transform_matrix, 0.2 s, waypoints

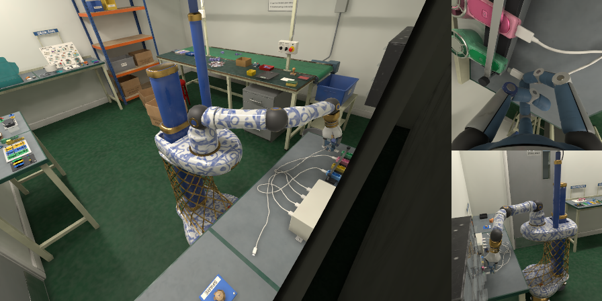R 536 465 51, 25 9 -96, -97 9 -24, 12, tips 0 29 103, 7 -2 136, -7 -1 135. Base. Camera 724 -497 759, -56 54 -63, 73 68 -7
matrix: -0.067 -0.966 0.249 0.536 -0.992 0.091 0.087 0.465 -0.107 -0.241 -0.965 0.051; gripper: 0.012; thumb: 0.000 0.029 0.103; index: 0.007 -0.002 0.136; middle: -0.007 -0.001 0.135
base: 0.000 0.000 0.000

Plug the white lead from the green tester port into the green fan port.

matrix: -0.067 -0.966 0.249 0.540 -0.992 0.092 0.087 0.465 -0.106 -0.241 -0.965 0.050; gripper: 0.014; index: -0.007 -0.002 0.128; middle: 0.008 -0.003 0.125
